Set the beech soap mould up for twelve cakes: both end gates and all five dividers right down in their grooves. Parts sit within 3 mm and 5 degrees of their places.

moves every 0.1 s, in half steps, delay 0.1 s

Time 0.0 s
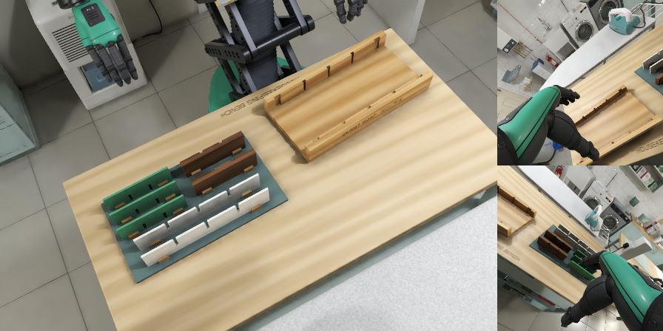C559 R410698433499600500551500414096t515488623i521606624m504606625r487607622l472604602e365708505 L521686452500600501449499586096t515512623i521394624m504394625r487393622l472396602e568661531

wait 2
Ri501500500r500489501l500498501
Ri502500500m501500500r500458494l502476507
Rm502500500r502437467l506446496
Rm502500500r503451448l507440468
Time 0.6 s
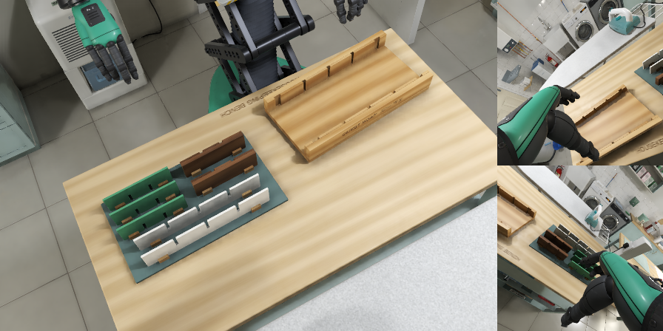C559 R410698433499600500551500414096t515488623i523605624m505606625r487575619l473587608e365708505 L521686452500600501449499586096t515512623i521394624m504394625r487393622l472396602e568661531

Ri501500500l505464455
Rl501490466
Rl500501485
Ri500498501r500501495
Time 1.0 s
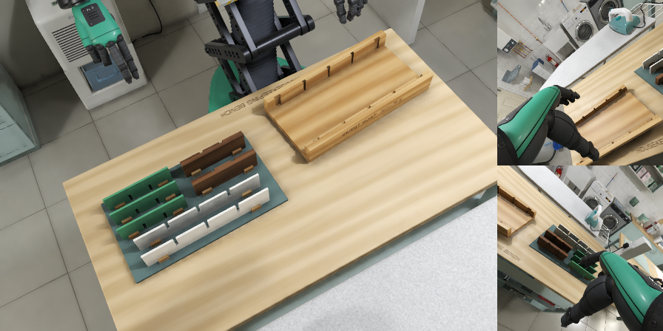C559 R410698433499600500551500414096t515488623i524605624m506606625r490539570l478538562e365708505 L521686452500600501449499586096t515512623i521394624m504394625r487393622l472396602e568661531

Rt500506501i500491501m500494500l500501497 L508496509
Rt500511501i500486501m500488500 L521488519
Rt500512501i500488500m500488500 L539478534
Rt500513500i500490500m500488500 L556468548
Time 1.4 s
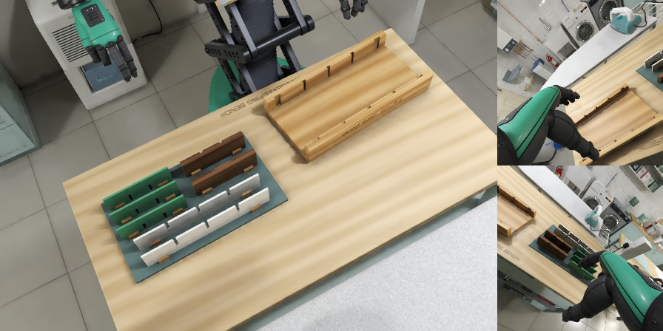C559 R410699432499600500551500414084t515496624i524593626m506597625r490540566l478539560e365708505 L525685455500600501449499586096t515512623i521394624m504394625r487393622l472396602e570661533

Rt500512500i500489500m500488500 L568464557
Rt500513500i500489500m500488500 L572464558e549500558
Rt500512500i500489500m500488500 L570464560e545498563
Rt500511500i500488500m500488500 L570462560e541500564
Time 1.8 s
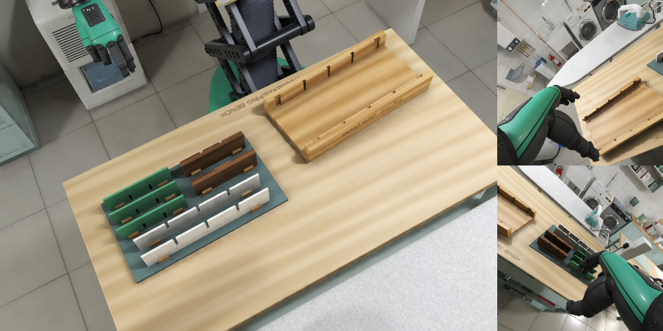C559 R410698432499600500551500414054t515512624i524580626m506582625r490540566l478539559e365708505 L540677467500600500449500586096t515512623i521394624m504394625r487393622l472396602e581661543

Rt500510500i500489500m500488500 L569462558
Rt500509500i500494500m500495500 L570462560
Rt500503500i500497500m500495500 L566466556
Rt500503500 L562474551
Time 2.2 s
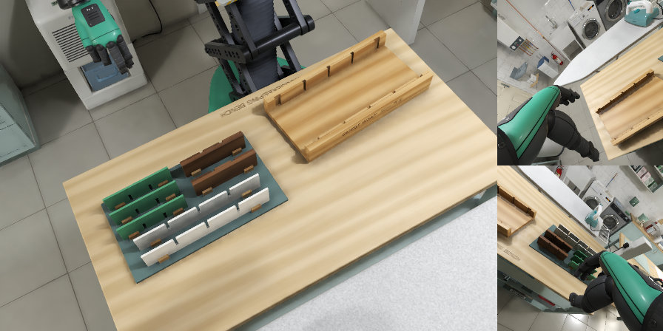C559 R410699432499600500551500414030t515524624i524568626m506570625r490540566l478539559e365708505 L555669480500600500449500586096t515512623i521394624m504394625r487393622l472396602e589662557

Rt500502499i500497499m500497499 L548484540
Rt501509498i500495498m500495498r500500498l501500498 L532494527
Rt500501500i500499500m500499500r499500500l501500500 L517498514
Rt500504500i500499500m500498500r500500499l500500499 L506498506
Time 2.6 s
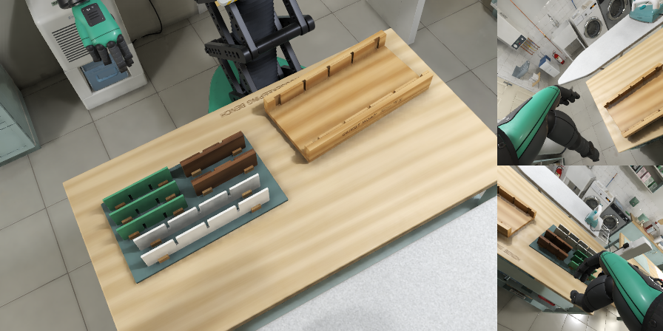C559 R410698433499600500551500414020t516529623i524564624m506565624r490540565l479539558e365708505 L564666487500600500449499586096t515512623i521394624m504394625r487393622l472396602e593665565

Rt499497501i500503501m500502501r500500501l500500501
L500500500
hold
Rt500499500
R499500499
R499504496500502497500
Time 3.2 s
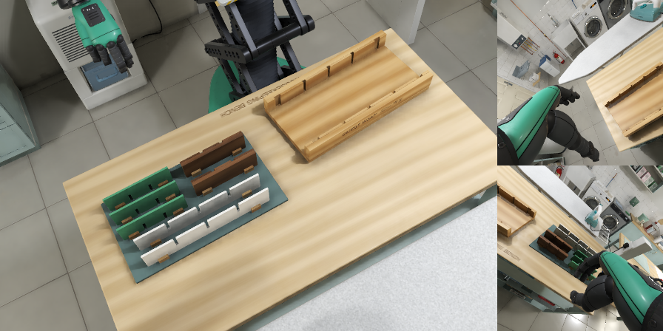C559 R410698432499600500551500414025t515527624i524567625m506567625r490540566l479539559e365708505 L565666488500600501449499586096t515512623i521394624m504394625r487393622l472396602e594665566

R499510490501504496500e503510497
R497514486503504494500e506516492
R497518483503504494500e506518492 Le499496504
R497524480504506493500e507524493
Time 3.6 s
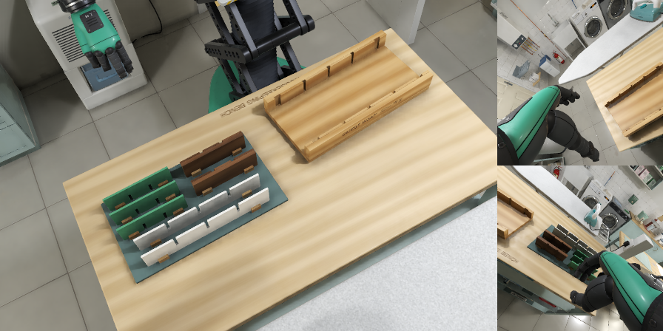C559 R410701430503600501548499412025t515527624i524567625m506567625r490540566l479539559e366710504 L565666488500600501449499586096t515512623i521394624m504394625r487393622l472396602e594665566

R499526476503506492500e510526490
R504530473503506492500e513524485
R509534469504506490500e516528482
R514534466504504490500e517530480
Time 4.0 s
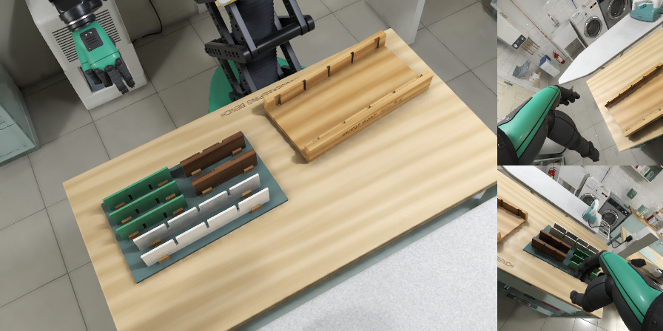C559 R411707425509600504544499410025t515527624i524567625m506567625r490540566l479539559e368715502 L565666488500600501449499586096t515512623i521394624m504394625r487393622l472396602e594664567

R521536465506504492500e520528475
R529538463506504492500e523528472
R536538462504502493500e527528470
R543536461503500494500e531526466
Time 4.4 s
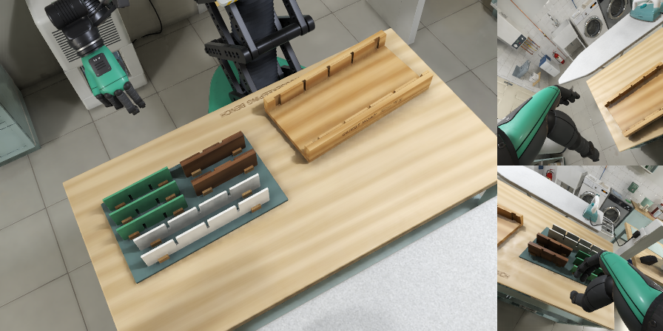C559 R416715417516598508542501409025t515527624i524567625m506567625r490540566l479539559e372721496 L565666488500600501449499586096t515512623i521394624m504394625r487393622l472396602e594665566

R550532459501500496500e533522465
R555530462503498497500e534520463
R561526462e537514461
R565520464500496500500e538508459
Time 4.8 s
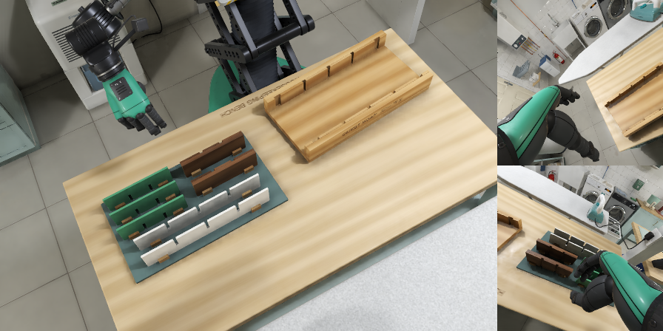C559 R427723408518598511543502410025t515527624i524567625m506567625r490540566l479539559e379725488 L565666488500600501449499586096t515512623i521394624m504394625r487393622l472396602e594664567

R568514466497496503500e538504459
R568510469496496504500e537500461
R565504472496496504500e536496462
R562498475494496506500
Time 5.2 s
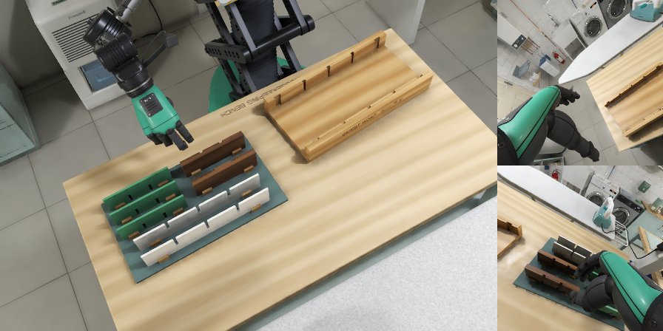C559 R441726400515598510545503411025t515527624i524567625m506567625r490540566l479539559e387725478 L565666488500600501449499586096t515512623i521394624m504394625r487393622l472396602e594665567

R558496476493496507500
R554494478491496508500e530484470
R547492482493496510500e526480475
R540490483491498508500e521480479
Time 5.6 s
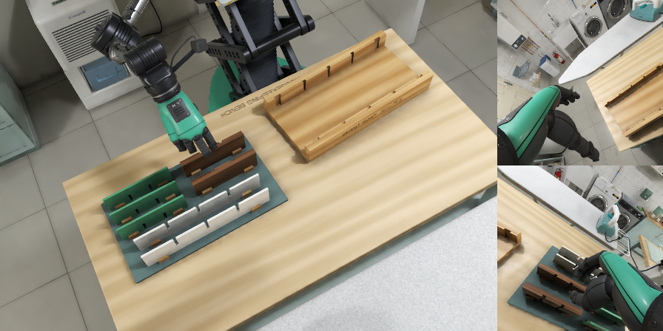C559 R452725395508599507548502412025t515527624i524567625m506567625r490540566l479539559e394722471 L565666488500600501449499586096t515512623i521394624m504394625r487393622l472396602e594665566

R534488486493498507500e519484482
R528490489493498507500e516486485
R521492490494500506500e511488489
R514492492494500503500e507488493
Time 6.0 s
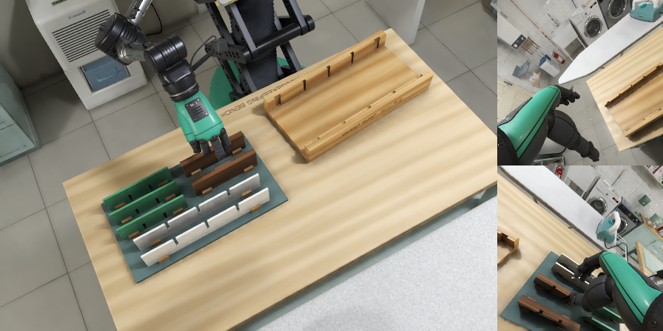C559 R459723391501600502549501413025t515527624i524567625m506567625r490540566l479539559e399719466 L565666488500600501449499586096t515512623i521394624m504394625r487393622l472396602e594665566

R510494496e504492496
R504496499499500501500
hold
hold
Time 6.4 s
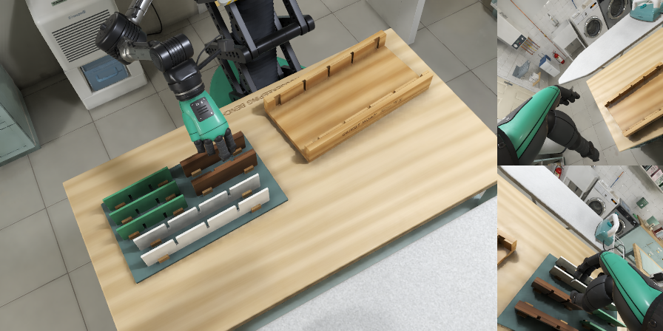C559 R461722390500600500549500413025t515527624i524567625m506567625r490540566l479539559e400717465 L565666488500600501449499586096t515512623i521394624m504394625r487393622l472396602e594664567

R497520503
R493544501
R492566500499502499500
R489580500
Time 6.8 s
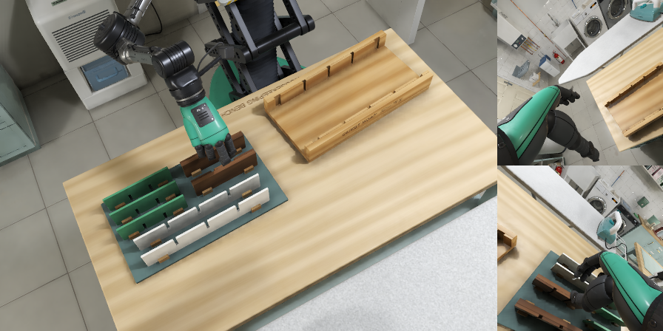C559 R460728390500600500549500413025t515527624i524567625m506567625r490540566l479539559e399718467 L565666488500600501449499586096t515512623i521394624m504394625r487393622l472396602e594664567

R490576501
R493562501500502500500t500502500i500497500m500497500
R499548501t500505500i500495500m500495500
R500534500i500494500m500495500
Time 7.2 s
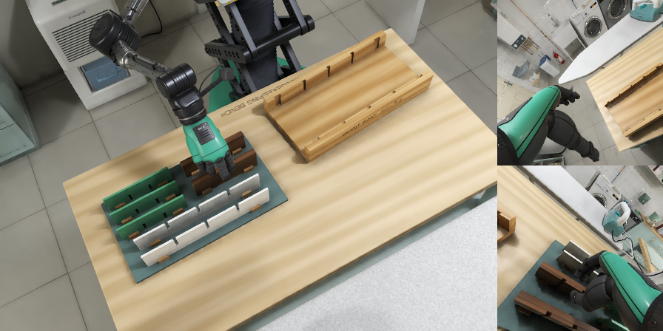C559 R458744390500600500548500412022t515528624i524565626m506565625r490540566l479539559e394722471 L565666488500600501449499586096t515512623i521394624m504394625r487393622l472396602e594664567

R500518500t500504500i500494500m500495500
Rt500504500i500494500m500495500
Ri500494500m500495500
Rt500500499i500498500m500499500
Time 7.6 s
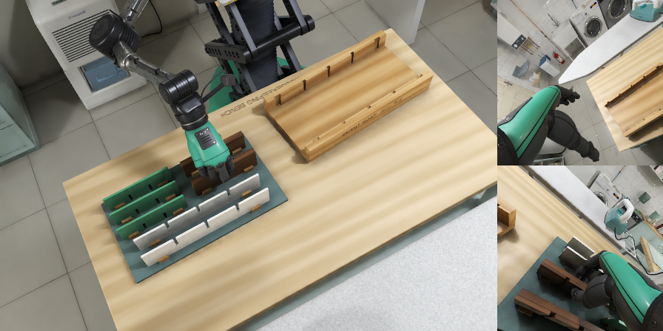C559 R458747390500600499548499412012t515532625i524559626m506559626r490540566l479539559e393724473 L565666488500600501449499586096t515512623i521394624m504394625r487393622l472396602e594664567

Rt500505499i499497499m500498499r500500499
Rt501510497i499495498m500497498r500500497l500500498
R500496500t501512496i499494497m500495497l501500497
R500480500r500500497
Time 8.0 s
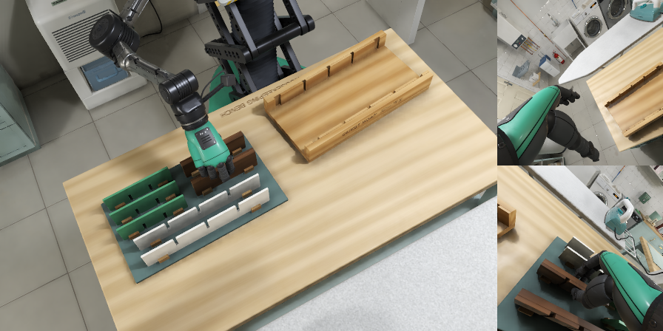C559 R458747390500600500548500412010t515533624i524558626m506558625r490540564l479539558e393724473 L565666488500600501449499586096t515512623i521394624m504394625r487393622l472396602e594664567

R500458500t501512497i499493498m500494498r500500497l501501497
R501428501r500500497
R504412504500502500500r500500497l500500498
R515430513501514501500r500501497l500500498
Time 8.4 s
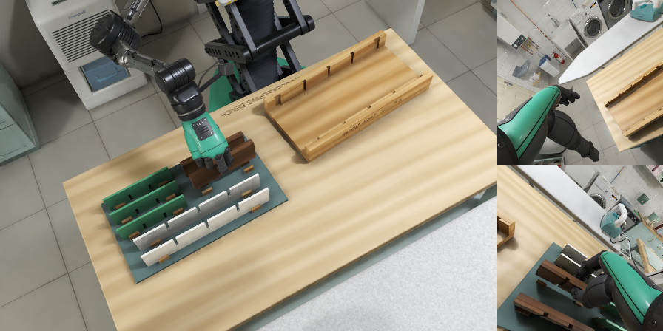C559 R458736390500600499547499412010t515533624i524558626m507558625r490540561l479540555e394722471 L565666488500600501449499586096t515512623i521394624m504394625r487393622l472396602e594664567

R527462521501528501500
R534486526501534501500r500501498l500501498
R535498527501536501500
R535500527500536503500
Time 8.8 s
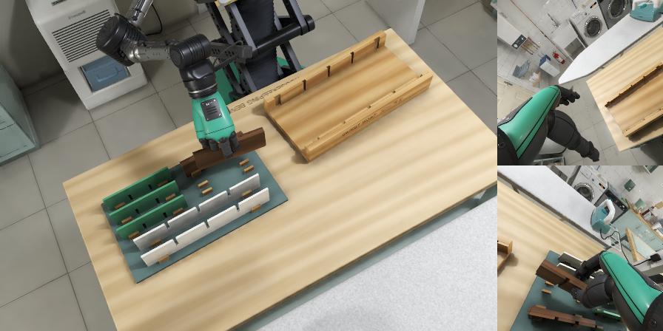C559 R464729395500600500528500404010t515533624i524557626m507558626r490541558l479541552e399720467 L565666488500600501449499586096t515512623i521394624m504394625r487393622l472396602e594664567

R535500527500536503500r499501499l500501499
R535502527501534501500
R535502527501534501500
R534502526503536503500t502512496r500501499
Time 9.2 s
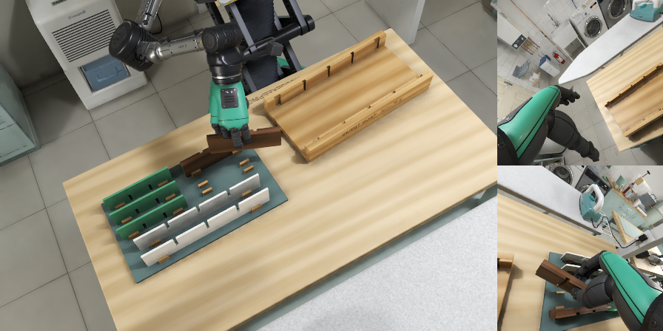C559 R472730401499600501501501400010t515533624i524557626m507558626r490542557l478542551e407722464 L565666488500600501449499586096t515512623i521394624m504394625r487393622l472396602e594664567

R535502524503536503500
R537502526500534503500e547494485
R539500529500532503500e527460479
R538500530501534501500e510420473
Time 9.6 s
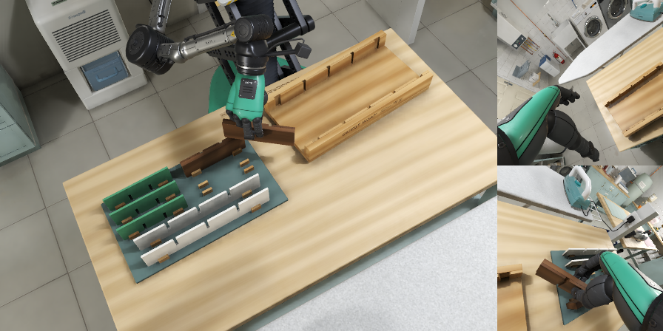C559 R480730406498600501474501403009t515533624i525558626m507558626r490542556l478542551e418723460 L565666488500600501449499586096t515512623i521394624m504394625r487393622l472396602e594664567

R534500528501536501500e509400475
R532502527501536501500e520400480
R531502526503536503500e533408487
R532502527503536503500e541418493
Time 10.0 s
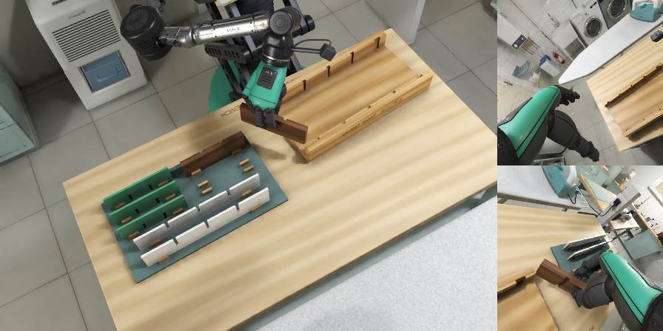C559 R488731412497600502450500414009t515533624i525558626m507558626r490542556l478542551e421703455 L565666488500600501449499586096t515512623i521394624m504394625r487393622l472396602e594664567

R534502528501534501500e548428497
R532502527501534501500e552440502
R532500524501534501500e557448506
R531502523501532501500e555462507
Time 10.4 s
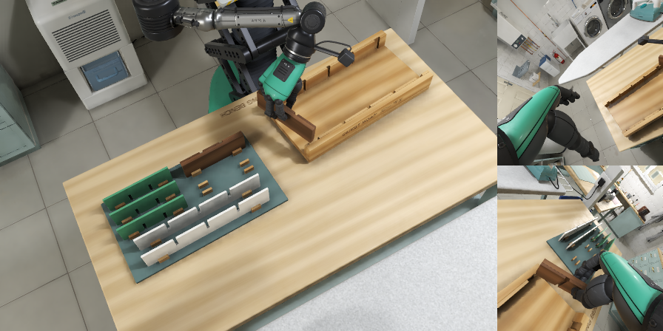C559 R495732417497600504428500430009t515534624i525558626m507558626r490542556l478542551e431688454 L565666488500600501449499586096t515512623i521394624m504394625r487393622l472396602e594665566

R528506523501528501500e548472509
R520510517500522500500e534486506
R513510510500514500500e518494504
hold
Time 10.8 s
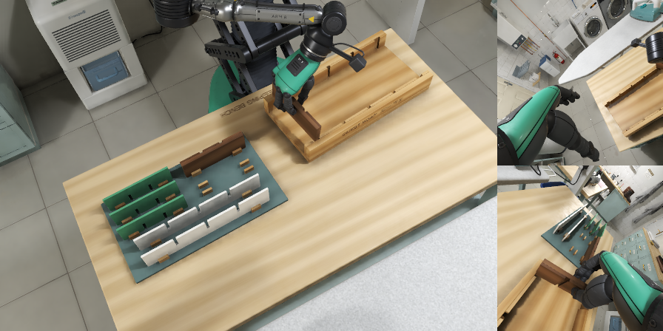C559 R501733421497600504416500445009t515534624i525558626m507558626r490542556l478542551e442681456 L565666488500600501449499586096t515512623i521394624m504394625r487393622l472396602e594664567

R501500501
R499500501500500500500
hold
R500498500
R501494501500502500500
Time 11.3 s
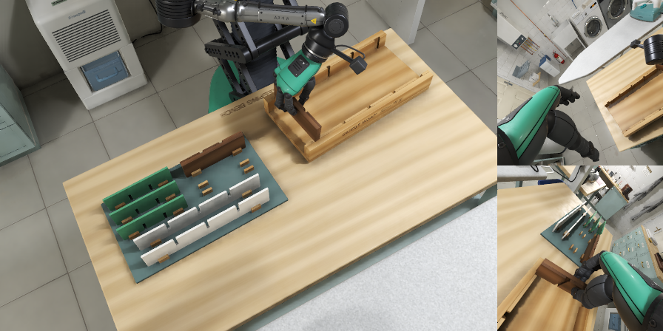C559 R501734422497600504416500446009t515534624i525558626m507558626r490542556l478542551e443681456 L565666488500600501449499586096t515512623i521394624m504394625r487393622l472396602e594664567

R501492501500504500500e506490503
R499494504e499484504
R494496508t502511497i498492497m499494497r500501500e491486503
R494500508e491488503
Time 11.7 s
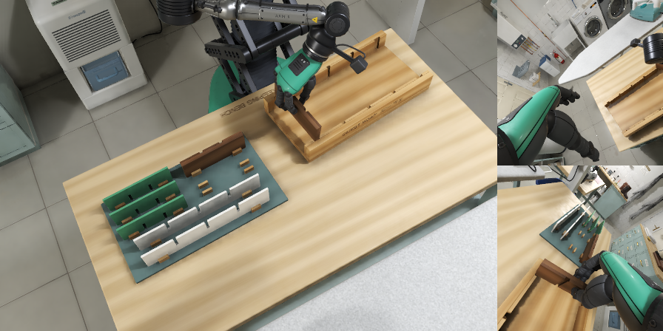C559 R501733422498600504415500448009t515534624i525558626m507558626r490542556l478542551e444680456 L565666488500600501449499586096t515512623i521394624m504394625r487393622l472396602e594664567

R497504503e499494501
R500506500e500492503
R500510500e501496501
R500508500e501496501
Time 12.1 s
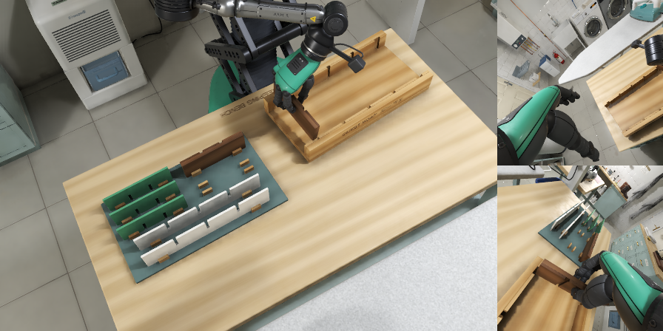C559 R501734423498600505415500448009t515533624i524557626m506558625r490543556l478542551e443678457 L565666488500600501449499586096t515512623i521394624m504394625r487393622l472396602e594665566

R501508499e506492503
R503502497499500499500e501488504
R500504500e500490503
R499506501497500497500e496492501
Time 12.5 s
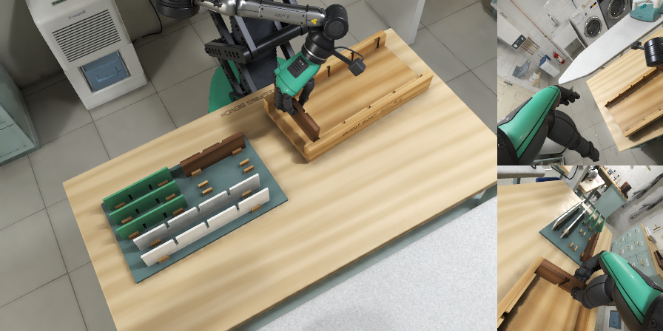C559 R501736423498600504415500448009t515533624i524557626m506558625r490543556l478542551e444676457 L565666488500600501449499586096t515512623i521394624m504394625r487393622l472396602e594664567

R497506503494500497500e496488504
R497504506494500497500e494488503
Re494492503
hold
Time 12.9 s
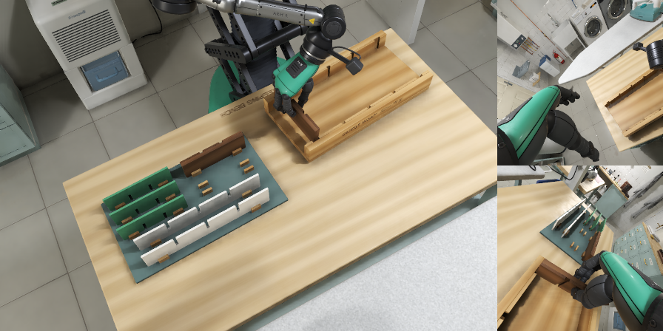C559 R501737423500600501415500448009t515533624i524557626m506558625r490543556l478542551e443674458 L565666488500600501449499586096t515512623i521394624m504394625r487393622l472396602e594665567

hold
hold
R497508500500500497500
R497520500500500494500
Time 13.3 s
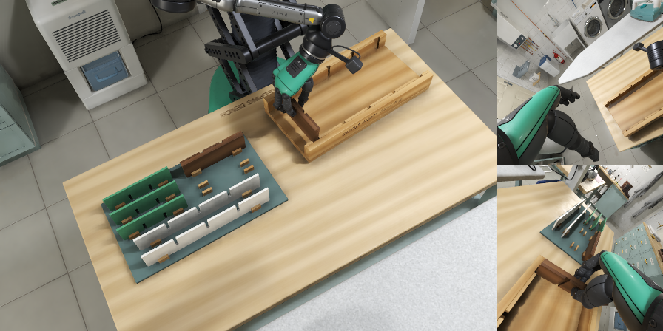C559 R501737423500600501415500448010t516533624i524557626m506558625r490543556l478542551e443673458 L565666488500600501449499586096t515512623i521394624m504394625r487393622l472396602e594665566

R497528500
R499530499
R500522500
R499514501t502509497i499495498m500496498
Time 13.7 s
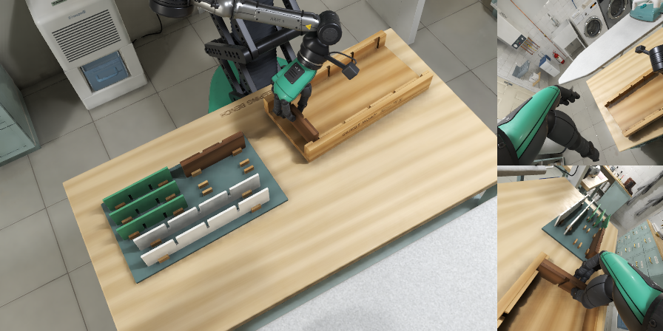C559 R500743423502600501415502448009t516533624i524557626m506558625r490543556l478542551e442676457 L565666488500600501449499586096t515512623i521394624m504394625r487393622l472396602e594665566

R499508501t501503499i500498499m500499499
Rt500499500i500501500m500501500
Rt500499500i500501500m500501500
Rt500498500i500502500m500502500
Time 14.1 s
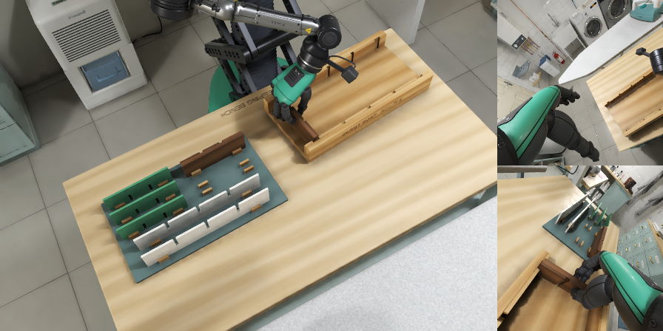C559 R500745423502600501415502448011t516532624i525558626m506559625r490543556l478542551e442677457 L565666488500600501449499586096t515512623i521394624m504394625r487393622l472396602e594665566

Rt500498500i500503500m500503500
Rt500495500i500507500m500506500r500499501l500499501
Ri499507500m500506500r500500503l500500503
Rt500498500r500499504l501498505
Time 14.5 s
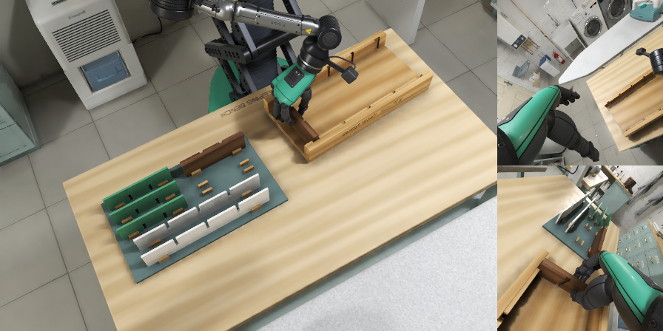C559 R500745423502600501415502448018t515529624i524562626m506562625r490543556l478542551e442677457 L565666488500600501449499586096t515512623i521394624m504394625r487393622l472396602e594665566

Rr500499503l500499503
Rr500497504l501498504
Rr500498504
Rl501499503
